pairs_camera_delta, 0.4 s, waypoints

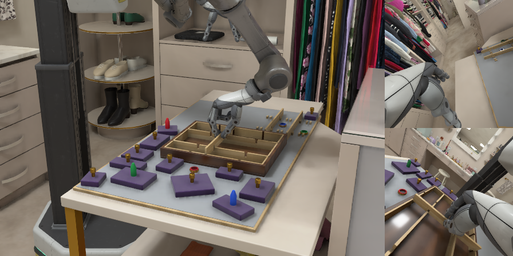R 86 16 1375, -16 91 39, -95 -25 20, 0, tips 18 47 132, 24 62 135, 7 61 134, -11 43 71. L 109 -344 1816, 0 93 35, -100 0 0, 104, tips 9 10 133, 25 -112 135, 6 -113 135, -11 -113 131. Base. Camera 563, 0 -94 -35

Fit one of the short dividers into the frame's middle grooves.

R: position x=+0 y=+6 z=+2 rotation rx=-0.1 ry=+0.0 rz=+0.0 thumb thumb_x=+6 thumb_y=+28 thumb_z=-16 index index_x=-2 index_y=-15 index_z=-6 middle middle_x=-2 middle_y=-13 middle_z=-8 ring ring_x=+0 ring_y=+0 ring_z=+1 | L: position x=+0 y=+0 z=+0 | base forward=+0 left=+0 turn_left=+0.0
